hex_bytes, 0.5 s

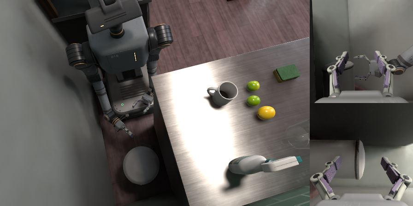R -153 1356 196, 77 0 -64, 0 -100 -1, 106. L -105 1280 375, -46 -48 -75, -87 4 50, 75. Camera 1723, 0 95 31, 100 0 0

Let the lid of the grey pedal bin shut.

7E68197818007FF8000027FF8008017FF8008004BD
